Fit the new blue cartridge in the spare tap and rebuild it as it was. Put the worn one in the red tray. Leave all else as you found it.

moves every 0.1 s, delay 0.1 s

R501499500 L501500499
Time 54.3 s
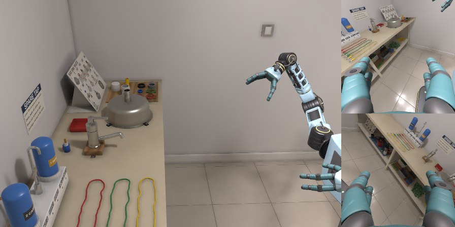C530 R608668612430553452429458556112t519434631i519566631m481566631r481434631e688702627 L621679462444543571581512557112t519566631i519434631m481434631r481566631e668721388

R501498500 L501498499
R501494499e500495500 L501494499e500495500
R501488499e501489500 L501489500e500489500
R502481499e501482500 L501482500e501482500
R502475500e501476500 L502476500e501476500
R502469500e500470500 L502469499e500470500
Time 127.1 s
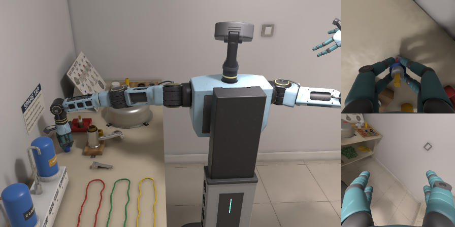C530 R681613622466553577569458559112t519434631i519566631m481566631r481434631e681647541 L364736591500600500440500580009t519511630i519486631m481486631r481513630e439667588

L503468500500532502500
L507465500499549503500
L510463500498561504500t499489495i500518492m500516493r500485493
L514463500497569505500t499487495i500520491m500518492r500483492e520486536
L517463501496572505500t499486494i500522490m500520491r500481491
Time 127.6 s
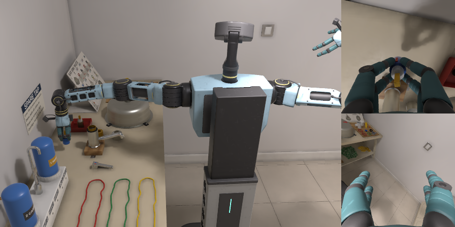C530 R681613622466553577569458559112t519434631i519566631m481566631r481434631e681647541 L366723591496600500488500599009t519511630i519487630m481486630r481513630e443662598

L520465501495573504500
L523466501493573504500
L525468501492574504500
L527470501491574504500
L528472501490574504500
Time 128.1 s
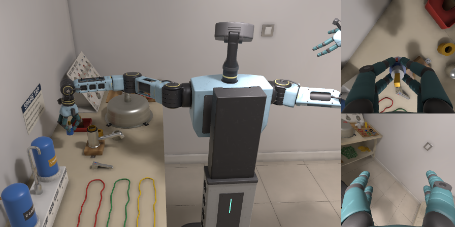C530 R681613622466553577569458559112t519434631i519566631m481566631r481434631e681647542 L374710592489599499576509564008t519511630i519487631m481486630r481513630e452658611

L530474501490573504500e527501522
L531476501488573503500e529502521
L533477501487573503500e528501519
L534479501486573503500
L534481501485572503500
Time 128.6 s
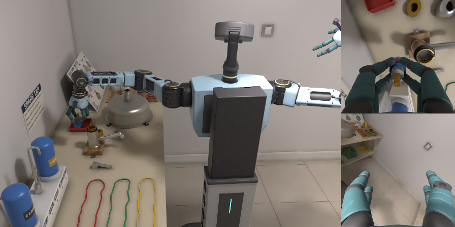C530 R681613622466553577569458559112t519434631i519566631m481566631r481434631e681647541 L385699592482598499594517470008t519511630i519487631m481486630r481513630e464659620

L534485501484572503500
L533489501483571503500
L530496501484565503500i501522489m501520491r501482492
L524504501486557502500
L515512500490539501500
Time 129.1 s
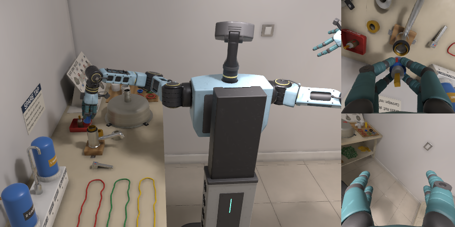C530 R681613622466553577569458559112t519434631i519566631m481566631r481434631e681647541 L397694593476597499537508408008t519511630i519487631m481486630r481513630e476663625

L508518499
L503515499
Lt499491496i501515493m501513495r501488495
Li501515493m501513495r501488495
Li501516493m501513495r501488495
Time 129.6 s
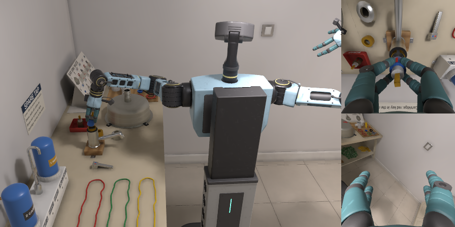C530 R681613622466553577569458559112t519434631i519566631m481566631r481434631e681647541 L401699593474597499504500400008t519511630i519487631m481486631r481513630e480669626

Li501516493m501513494r501488495
Lt499490496i501516493m501513494r501488495
Li501516492m501513494r501488495
Li501516492m501513494r501488495
L499500499i501516493m501513495r501488495
Li501516493m501513495r501488495
Li501516493m501513495r501488495
Li501516493m501513495r501488496
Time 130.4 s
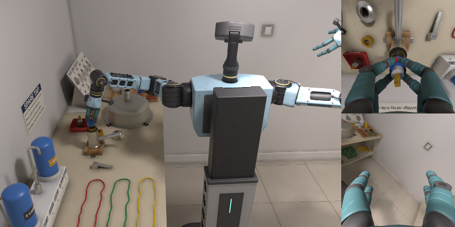C530 R681613622466553577569458559112t519434631i519566631m481566631r481434631e681647541 L401699593474597499504500400009t519511630i519487630m481486630r481513630e480669626

Li501516493m501513495r501488496
Li501516493m501513495r501488495
Li501516493m501513495r501488495
Li501516493m501513495r501488495
L499501498499503500500i501516493m502513495r502488495
L499504498498508500500i502516493m502513495r502488495
L499506498497511500500i502516493m502513495r502488495
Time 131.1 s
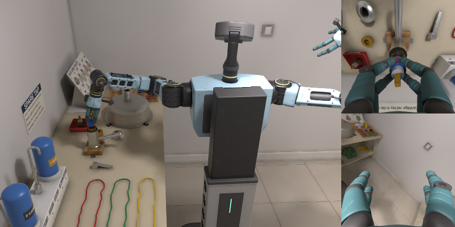C530 R681613622466553577569458559112t519434631i519566631m481566631r481434631e681647541 L401699593474597499503500400009t519511630i519487630m481486631r481513630e480669626

L499507499497511500500i502516493m502513495r502488495
L501506499498508500500i502516493m502513495r502488495
L503504500i502516493m502513495r502488495
L504503499500502499500i502516493m502513495r502488495
L503502499500501497500i502516493m502513495r502488495
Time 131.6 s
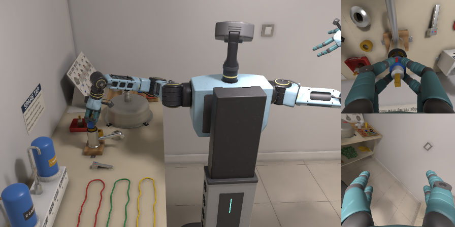C530 R681613622466553577569458559112t519434631i519566631m481566631r481434631e681647541 L401702593474597499491497400009t519511630i519487630m481486631r481513630e481671625

L501503499500500494500i502516493m502513495r502488495
L498504499500500491500i502516493m502513495r502488495
L496505499501500488500i502516493m502513495r502488495
L494505498501500486500i502516493m502513495r502488495e477485495
L494505498501500486500i502517492m502514494r502487494e476479495
